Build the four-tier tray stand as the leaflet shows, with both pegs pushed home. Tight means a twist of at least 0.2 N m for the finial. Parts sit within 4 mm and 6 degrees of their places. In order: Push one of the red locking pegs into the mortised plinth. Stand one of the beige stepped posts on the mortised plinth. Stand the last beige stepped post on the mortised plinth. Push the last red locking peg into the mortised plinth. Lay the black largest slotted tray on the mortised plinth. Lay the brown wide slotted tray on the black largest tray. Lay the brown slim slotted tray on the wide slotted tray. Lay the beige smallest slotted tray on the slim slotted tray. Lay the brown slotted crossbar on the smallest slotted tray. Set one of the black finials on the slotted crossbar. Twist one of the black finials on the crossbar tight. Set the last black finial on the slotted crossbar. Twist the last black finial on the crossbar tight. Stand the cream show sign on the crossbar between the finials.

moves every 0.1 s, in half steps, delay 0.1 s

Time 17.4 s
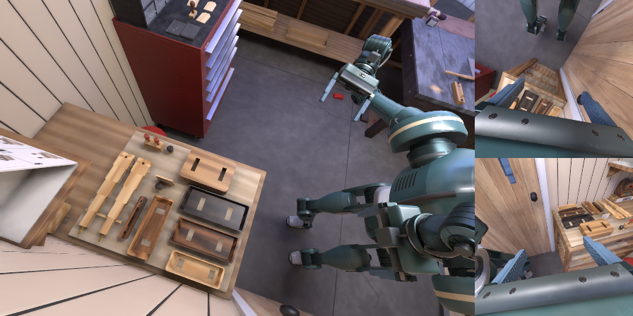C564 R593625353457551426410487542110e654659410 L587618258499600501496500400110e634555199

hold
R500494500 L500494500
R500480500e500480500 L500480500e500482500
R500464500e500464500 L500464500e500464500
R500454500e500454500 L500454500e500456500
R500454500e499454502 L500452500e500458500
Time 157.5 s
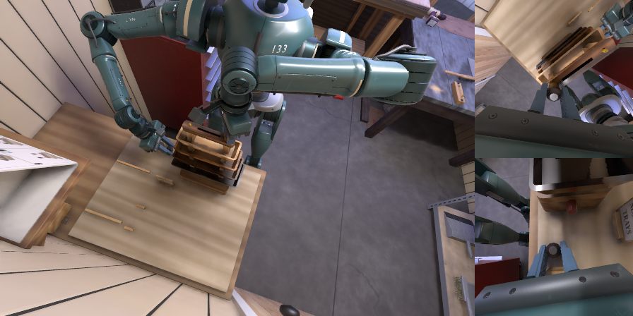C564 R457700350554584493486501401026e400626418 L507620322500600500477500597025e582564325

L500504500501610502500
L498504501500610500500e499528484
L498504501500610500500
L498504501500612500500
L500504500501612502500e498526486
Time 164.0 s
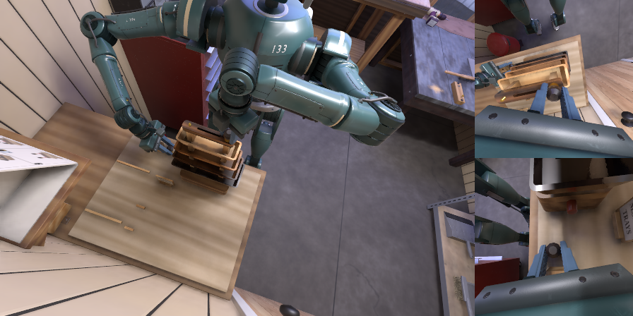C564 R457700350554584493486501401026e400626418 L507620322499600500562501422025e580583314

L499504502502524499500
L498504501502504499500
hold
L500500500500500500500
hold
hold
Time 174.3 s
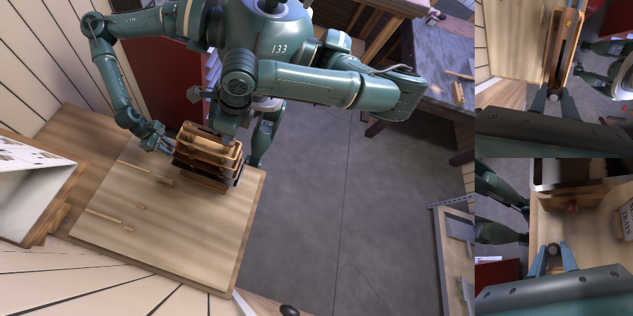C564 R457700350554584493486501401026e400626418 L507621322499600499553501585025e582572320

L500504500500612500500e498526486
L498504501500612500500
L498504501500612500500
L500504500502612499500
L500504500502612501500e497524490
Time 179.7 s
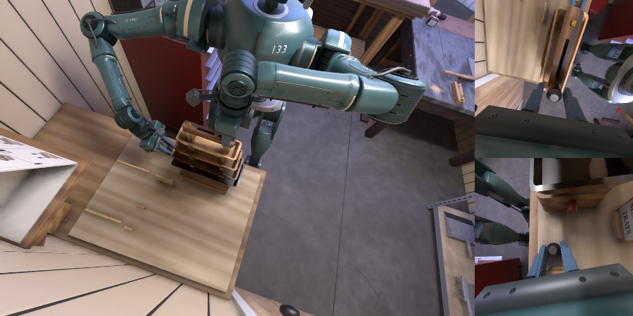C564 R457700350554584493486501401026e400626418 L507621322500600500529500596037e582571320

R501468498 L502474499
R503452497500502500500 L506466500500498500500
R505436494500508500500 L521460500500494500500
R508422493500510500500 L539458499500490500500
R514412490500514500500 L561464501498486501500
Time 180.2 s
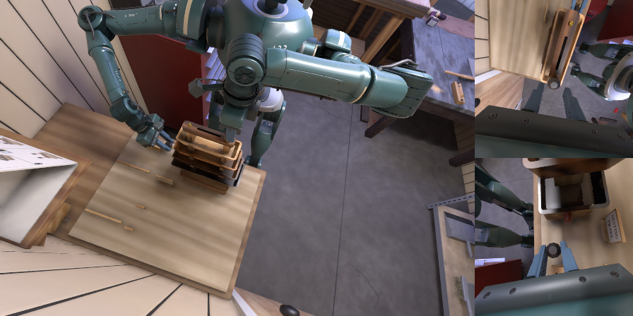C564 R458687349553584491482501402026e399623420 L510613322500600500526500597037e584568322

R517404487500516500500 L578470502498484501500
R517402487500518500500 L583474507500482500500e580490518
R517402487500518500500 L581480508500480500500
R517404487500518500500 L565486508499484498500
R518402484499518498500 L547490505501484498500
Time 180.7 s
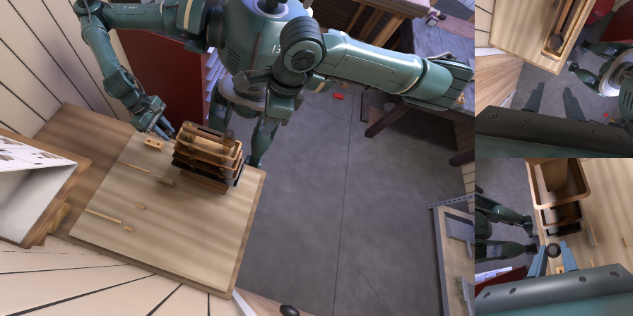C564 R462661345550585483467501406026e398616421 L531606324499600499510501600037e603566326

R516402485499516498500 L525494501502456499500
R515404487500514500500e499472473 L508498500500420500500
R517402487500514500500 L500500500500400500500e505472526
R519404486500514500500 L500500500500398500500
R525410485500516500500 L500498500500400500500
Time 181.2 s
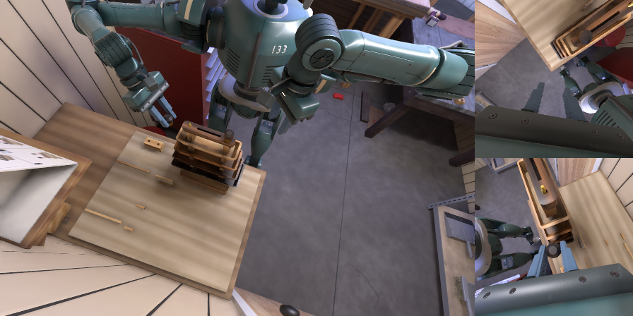C564 R467632341547585475452500412026e399609412 L535605324500600499442500582037e609561332

R530416481500516500500 L500500500500398500500
R536432479500516500500 L500500500498398501500e500470529
R538450479500516500500 L500500500498398501500
R532470482499514498500 L500498500501398502500
R525488486499510498500 L500500500501398502500e496472530
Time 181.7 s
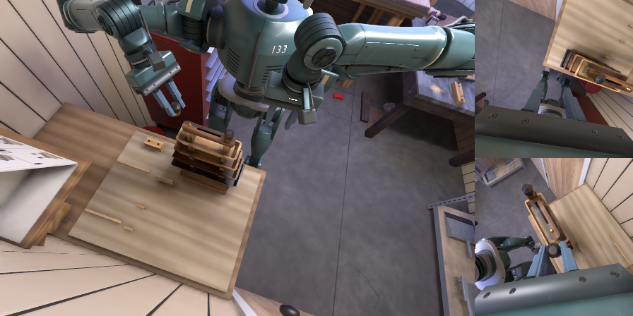C564 R475617336543585469441500419026e401602401 L535605324500600499400500510037e609556337

R514498492 L499500498500398500500
R504500499 L500500500500398500500e496486516
L500500500500398500500e502502499
R500500500 L500500500500402500500
L500500500500438500500
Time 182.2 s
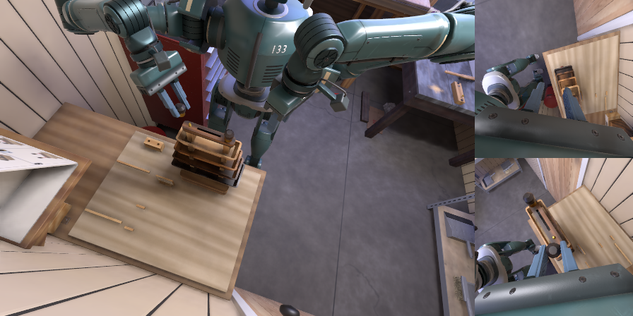C564 R477616335542585468438501421026e403601397 L535605324500600499434499425037e609551342

L500498500500476500500
hold
hold
hold
hold
R500500500
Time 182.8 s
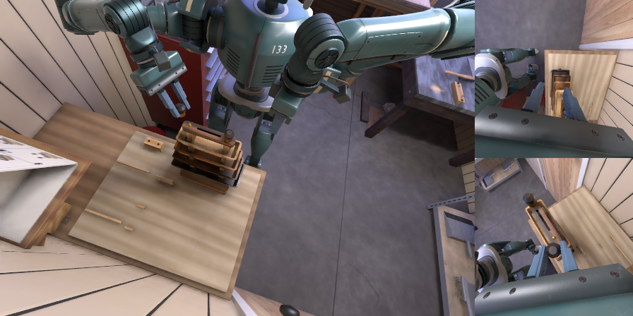C564 R477616335542585468439501421026e403601397 L535604324500600499450499413037e608550344

R501500498
R505500494
R507502494
R507502494
R508502493
R508500493
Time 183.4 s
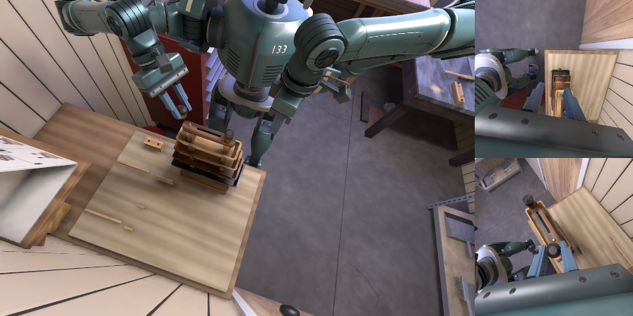C564 R479616334542585468439501421026e403601396 L535604324500600499450499413037e608550344

R508500493
R508500491498500501500
R508502491
R508502493
R508502493
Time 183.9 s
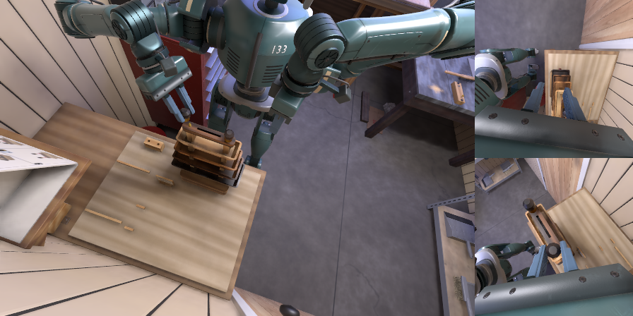C564 R481617332542585467439500421026e404600393 L535604324500600499450499413037e608550344

R508502491
R507502494
R505504496
R503508497
R501510498
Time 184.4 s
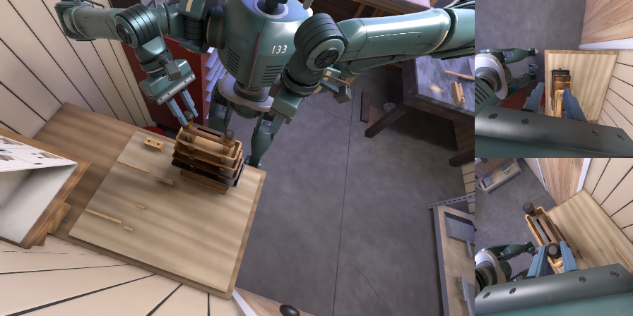C564 R483617330542585467439500421026e405600391 L535604324500600499450499413037e608550344

R500510500
R500510500
R500510500
R500500500
hold
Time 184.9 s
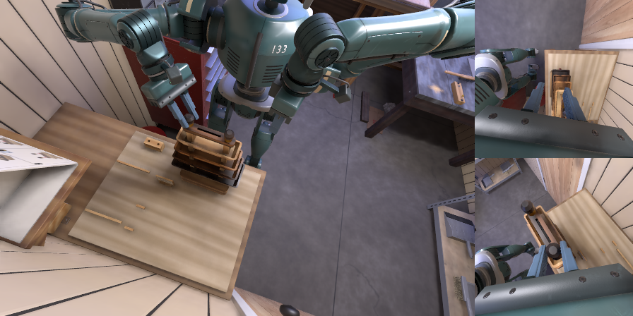C564 R483619330542584467439500421026e405601391 L535604324500600499450499413037e608550344

hold
hold
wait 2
R500496500
R499490502501500502500
R497488503
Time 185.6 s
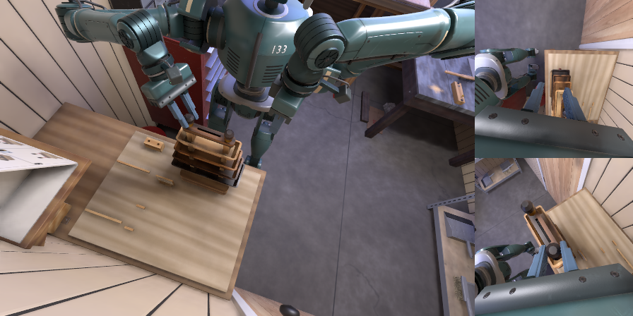C564 R483619330542585468439500421026e405601390 L535604324500600499450499413037e608550344

R493488506
R489490512
R484492515
R482496516
R484498515
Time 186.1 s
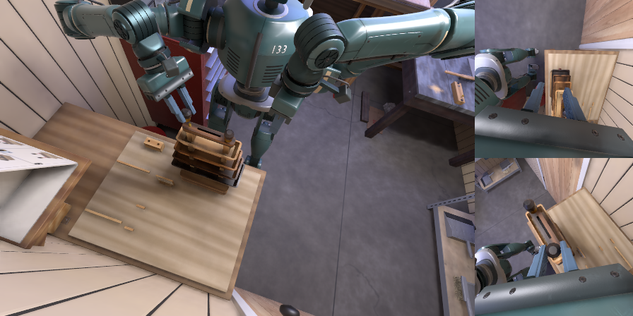C564 R481616332541585468439500421026e404600393 L535604324500600499450499413037e608550344

R487500512
R490500509
hold
hold
R500500500
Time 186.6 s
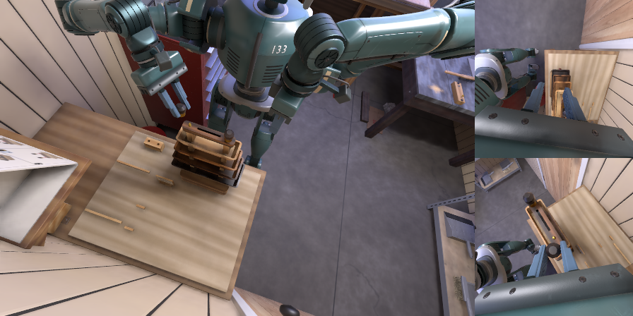C564 R478616335541585468439500421026e403601397 L535604324500600499450499413037e608550344

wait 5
R501500498
R503502497501500502500
R507502496
R508502493
R508502491
R508502493
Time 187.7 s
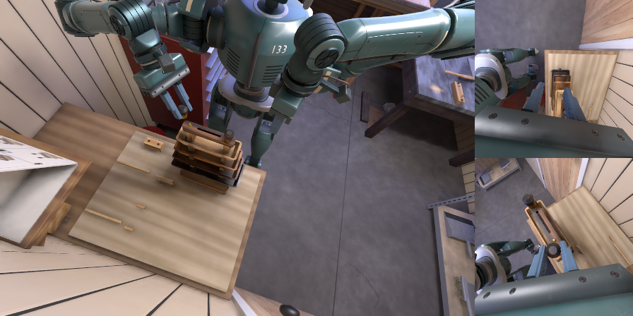C564 R479616334541586468439499421026e404600395 L535604324500600499450499413037e608550344

R508502493
R508500493
R508500493499500498500
R508502493
R506502492
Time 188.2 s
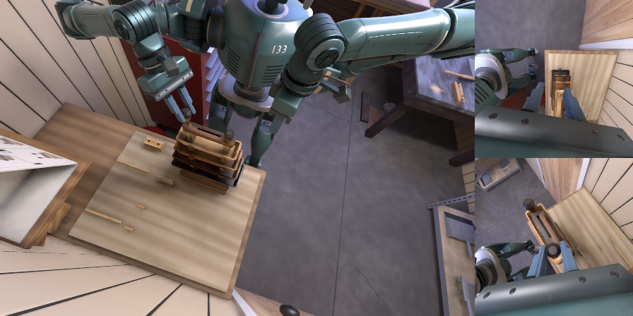C564 R481617332541585468439500421026e405600392 L535604324500600499450499413037e608550344

R506502492
R507502494
R505504496
R503506497
R502510499
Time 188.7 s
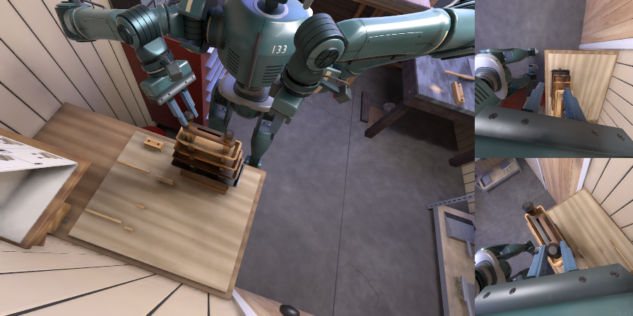C564 R483618330541585468439500421026e405601390 L535604324500600499450499413037e608550344

R500510500
R500510500
R500510500
R500510500
R500506500
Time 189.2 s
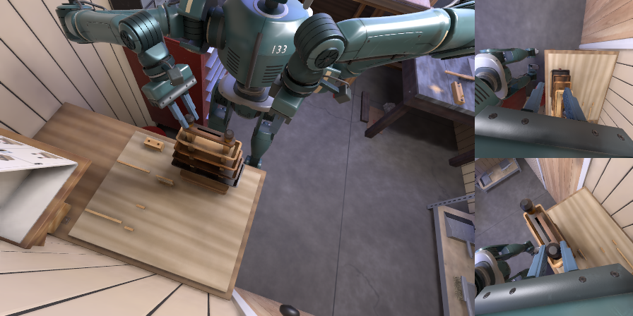C564 R483620330541585468439500421026e405602390 L535604324500600499450499413037e608550344

R500504500
hold
R500500500
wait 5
R500500500499500502512
L496498501
R498492501500500500500 L482500501
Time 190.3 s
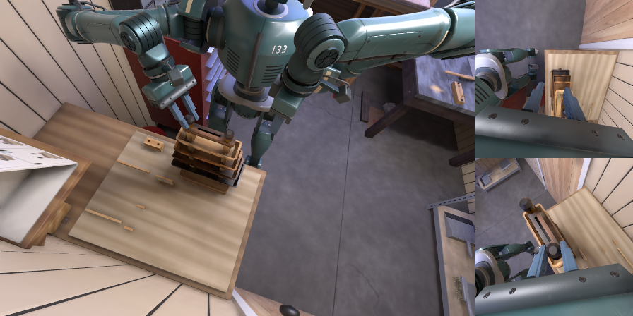C564 R483621331541585468439500421026e405602390 L535604324500600499450499413037e608550344

R495484504 L461502503
R490474507 L440504507500502500500
R484470509500498500486 L421504508498502501504
R474476512498494499500 L407506510498502501500
R462488513497492497500 L399508512499504502500
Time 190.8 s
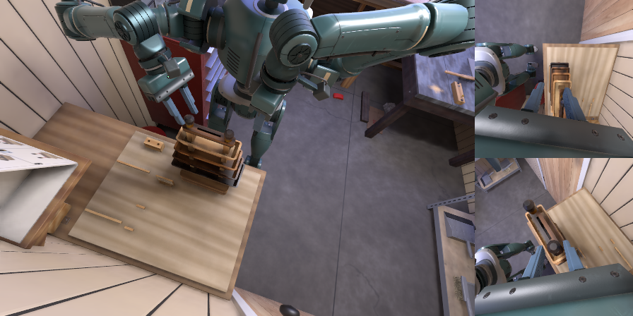C564 R481616332541585468439500421032e405600391 L523605325500600499449499414041e596548342

R451514510498490494500 L397508511501504502500
R447540505498488492500 L397506511501504502500
R451564495498488492500 L401510512
R455580488498488494500 L410512513502504499500
R461590480498488494500 L425512513
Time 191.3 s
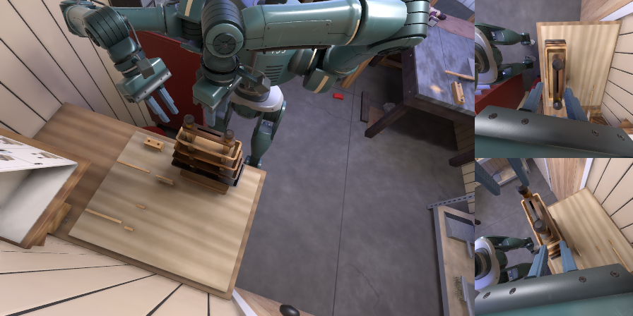C564 R469622333549582470447501415024e400608404 L496607329499600499446499416041e570549341

R464594477498490494500 L439512511502502501500
R471594477496490495500 L459510508501502502500
R472594475496488495500e500526508 L474506505
R474596474496488493500 L488502503
R476592476496488493500
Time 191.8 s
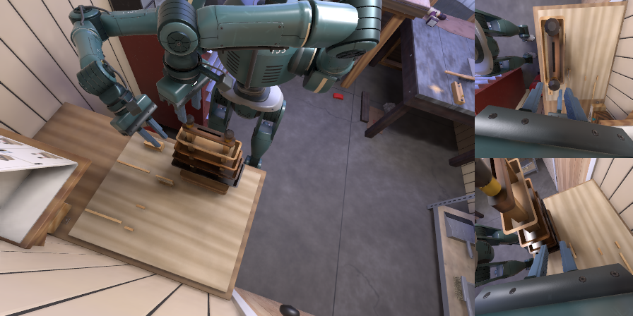C564 R460647327557578474457502410024e399617410 L481610332499600501445500417041e556554342

R478594475496486493500
R482590474496488493500
R483588478496490493500
R486576479496492495500
R489564482497494497500
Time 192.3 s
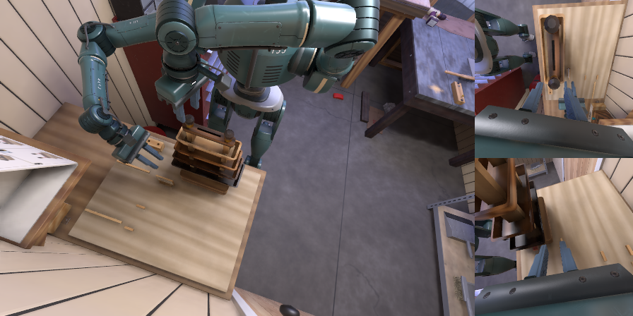C564 R454674320566572478468501405024e402629405 L481610332499600501445500417041e555554342

R492550488497494497500
R493536492
R494524493
R497510497500500500500
hold
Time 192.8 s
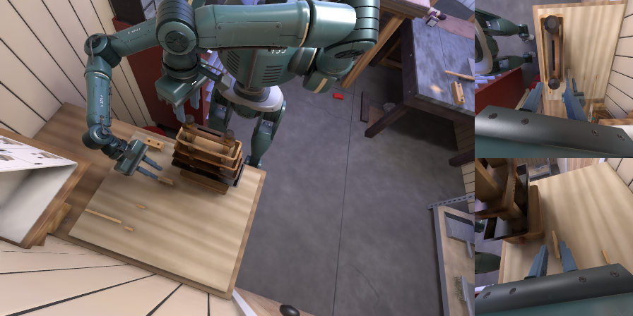C564 R452684317568570479471500404024e404633402 L481610332499600501445500417041e556554342

hold
R500500500
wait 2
L500506500
L500514500
L499522498
L499528498502500499500
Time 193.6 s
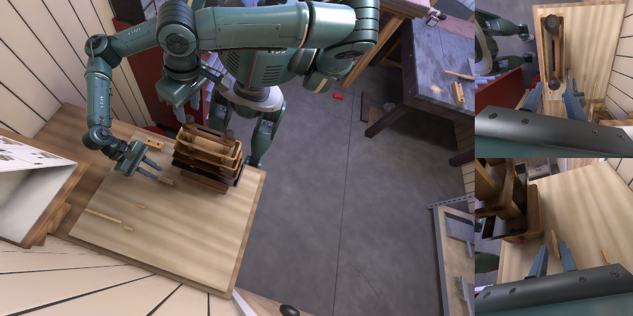C564 R452685317568570479471500404024e404633402 L481611332499600501445500417041e556554342

L500530500e496502499
L500530500e496500501
L500524500e497504497
L500516500
L500508500
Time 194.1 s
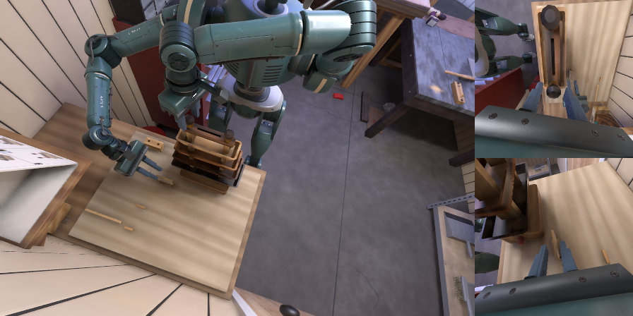C564 R452685317568570479471500404024e404633402 L481619332500600501445501417041e555556341

hold
hold
L500500500500500500460
L500500500500500500460
L500500500500500500463
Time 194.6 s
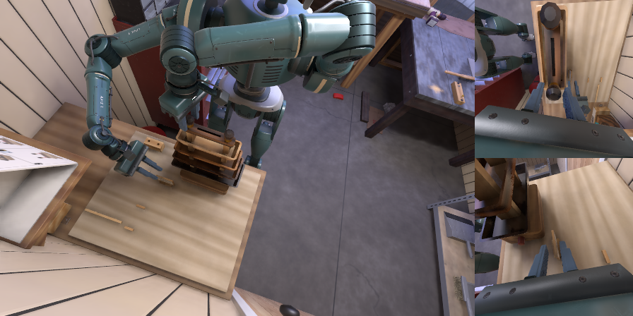C564 R452685317568570479471500404024e404633402 L481620332500600501445501417033e555556341

hold
hold
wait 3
L500500500500508500500
L500500500500546500500
L500500500500586500500
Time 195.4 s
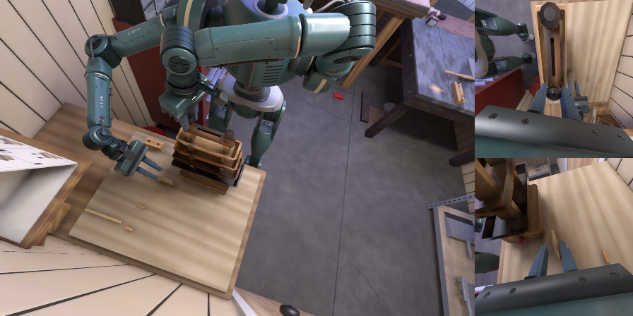C564 R452685317568570479471500404024e404633402 L481620332500600501443501418025e555556341

L500500500500604500500
L500502500500608500500
L500502500501610502500
L500502500501608502500
L498502501501608502500
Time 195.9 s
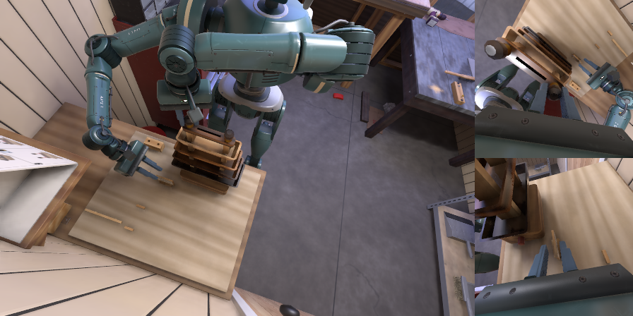C564 R452685317568570479471500404024e404633402 L481620331500600501400500506025e556564332

L498502501501610502500
L498502501501608502500
L498502501501610502500e500520485
L498502501501610502500
L499502502501608502500
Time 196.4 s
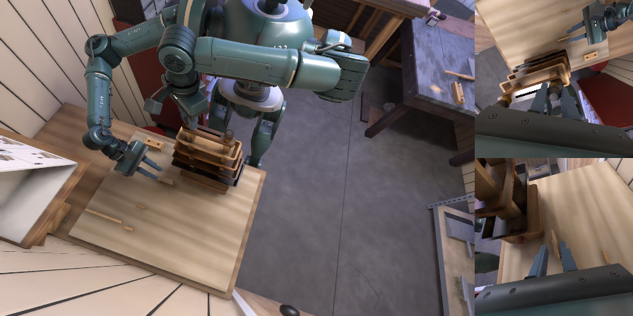C564 R452685317568570479471500404024e404633402 L481620331500600500444500583026e556569328

L499502502502608501500
L498502501502610501500
L498502501502610501500
L499502502501608502500
L499502502500610500500
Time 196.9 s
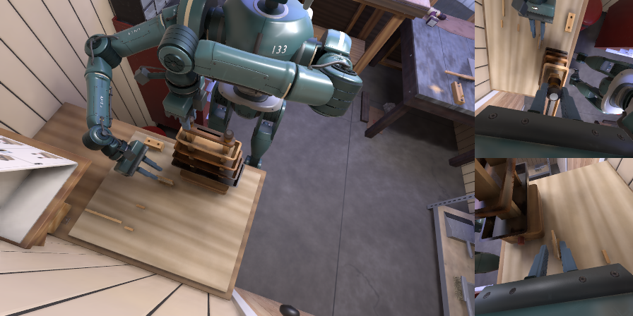C564 R452685317568570479471500404024e404633402 L481620331499600500551500586026e555577324

L499502502500610500500e496516493
L498504501502608499500
L500504500502610501500
L501504502501610502500
L498504501501608502500
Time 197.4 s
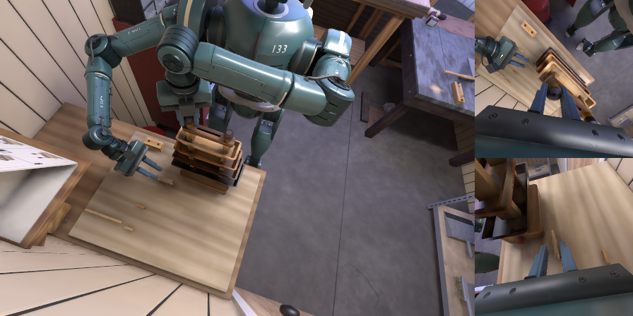C564 R452685317568570479471500404024e404633402 L481620331499600501599501511026e554581322

L498504501500608500500e498508499
L498504501501610502500e502494501
L499504502501610502500
L498504501501602502500
L498504501501564502500
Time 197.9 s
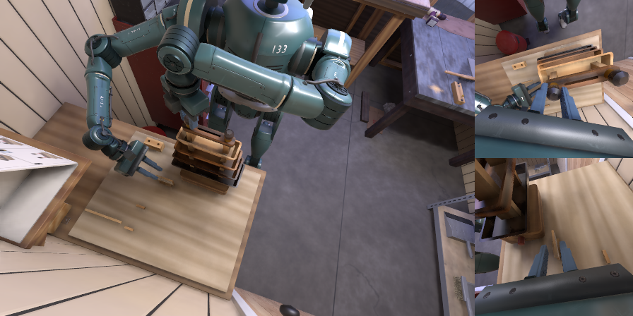C564 R452685317568570479471500404024e404633402 L481620331500600501562501422026e553582322

L498504501502524499500
hold
hold
L500500500500500500500
hold
hold
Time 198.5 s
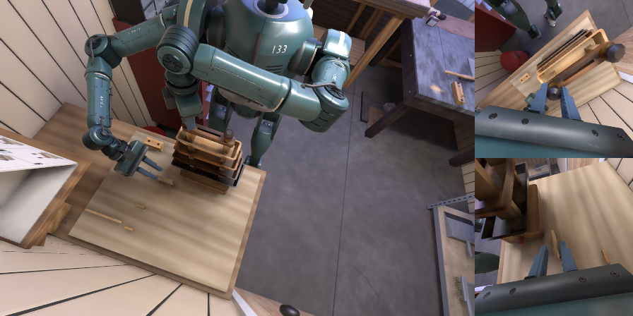C564 R452685317568570479471500404024e404633402 L481620331500600501537501407026e553584322

hold
R502506499 L498502501500454500510
R504512499 L499502502500406500508
R508520498500502500500 L501502502500388500500
R510524497 L502500499500390500500
R512526497 L501500498500388500500
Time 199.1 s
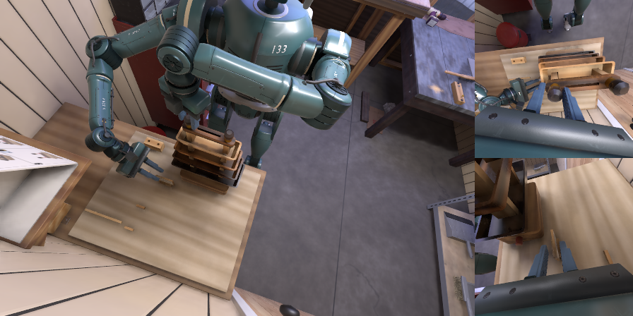C564 R453688317568570479470500405024e405634401 L481620332499600501585501448034e554582322

R511526495 L500500500500388500500
R511526495 L500500500500390500500e505476509
R510526497 L500500500500390500500
R508520498 L500500500500388500500
R506512498500500500476 L500500500500388500500
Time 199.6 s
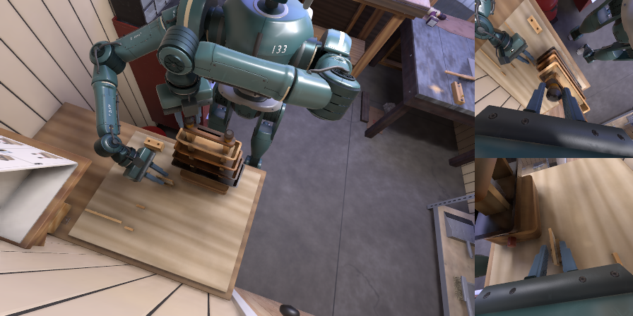C564 R456695316568570479470500405024e407638399 L481620332499600500583500556034e555576324

R504506499 L500500500499388498500
L500500500499390498500
L500500500500390500500e503472516
L502498499500388500500
L502498499500388500500
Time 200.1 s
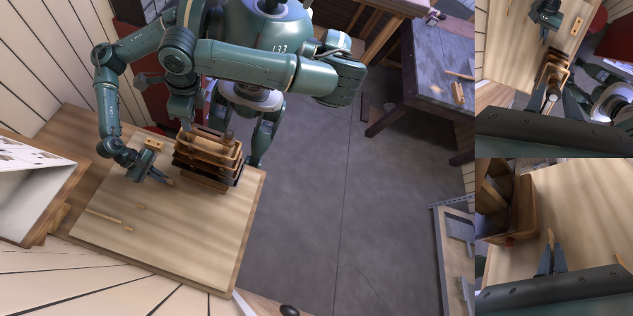C564 R457696316568570479470500405004e407638399 L481620332500600500504500600034e555571327

L499500498500388500500
L499500498499390498500
L500500500499390498500
L500500500500388500500e499470525
L500500500498390501500
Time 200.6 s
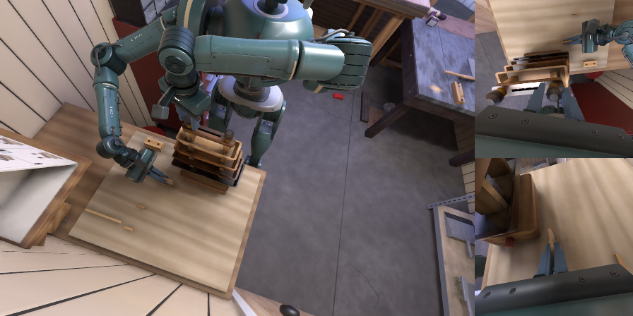C564 R457696316568570479470500405004e407638399 L481620332500600501416500554034e556564332

L500498500499390498500
L500498500500390500500
L500500500500388500500
L500500500500404500466
L500500500500482500500
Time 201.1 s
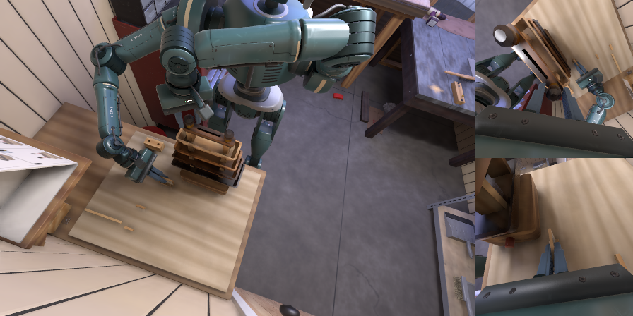C564 R457696316568570479470500405004e407638399 L481620332500600501410500456032e555557339

L500500500500564500500
L500500500500604500500
L500500500500612500500
L500500500500610500500e502522477
L500502500501612502500
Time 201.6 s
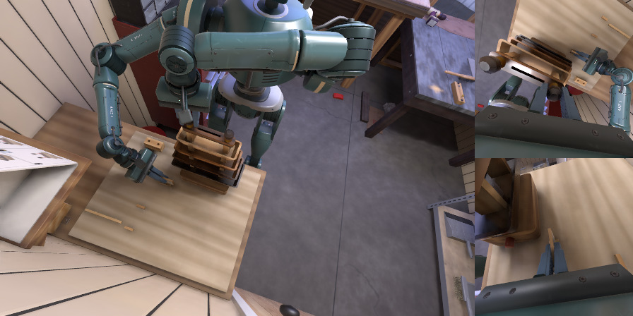C564 R457696316568570479470500405004e407638399 L481620331500600501402500519026e555561335

L500502500501612502500
L498502501500612500500
L498502501500612500500
L500502500501610502500
L500502500502612501500e500522485
